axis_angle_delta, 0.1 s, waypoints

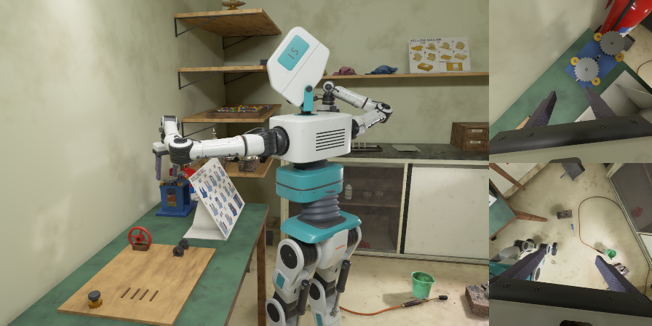R 300 -400 339, 0 0 -100, 0 -100 0, 128. L 511 453 224, 25 3 -97, 11 -99 0, 73. Base. Camera -958 1050 659, 79 -56 -24, -58 -81 -2

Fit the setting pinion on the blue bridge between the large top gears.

right position: 0.0 0.0 0.0; rotation: -0.89 -0.45 0.03 0.1
left position: -6.6 5.8 -1.3; rotation: 0.01 -0.06 1.00 10.9; gripper: 6.9
base: 0.0 0.0 0.0
